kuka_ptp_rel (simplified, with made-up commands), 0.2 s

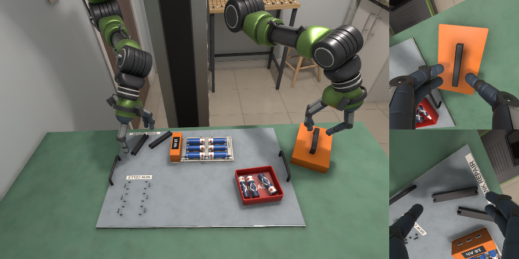R joints -28 -11 102 -34 -68 -120, 416 -107 57, 0 0 -100, -90 44 0, 100, tips 0 -60 146, 12 58 147, -12 58 147. L joints 28 1 98 -19 -74 -142, 439 439 96, -7 -14 -99, 41 90 -15, 34, tips 0 26 145, 12 -25 146, -12 -25 146. Torso joints 765. Base. Camera 923 120 574, -71 -6 -70, -3 100 -6

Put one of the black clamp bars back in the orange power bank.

R: PTP_REL {A1 0.01, A2 0.16, A3 -0.91, A4 -0.16, A5 0.61, A6 0.43}
R: GRIP(100.4)
L: PTP_REL {A1 -0.01, A2 0.04, A3 -0.06, A4 -0.01, A5 0.01, A6 0.01}
L: GRIP(34.2)
